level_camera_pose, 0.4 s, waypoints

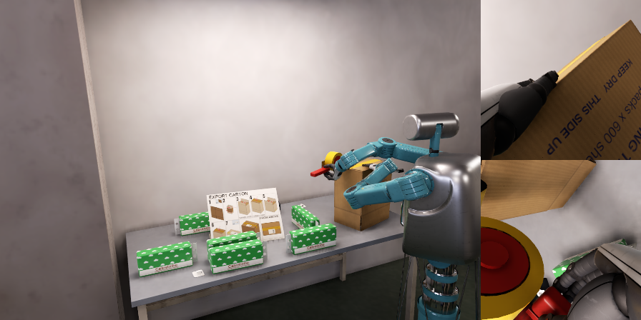R 449 447 1739, -52 -2 85, 20 97 15, 16, tips 18 31 124, 24 63 126, 7 61 124. L 745 535 1813, 2 87 48, 17 47 -86, 30, tips 56 -104 74, 27 -143 97, 4 -153 102. Base. Camera 1607, -1 21 98, 100 5 0
R612612685448498585520597515016t500500500i500500500m500500500 L686634703502587548517547414030t500500500i500500500m500500500 B500500500

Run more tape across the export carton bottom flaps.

R612613684448497585521597516002t493522492i498485495m499491496 L686636703503590544518543412015m499516515
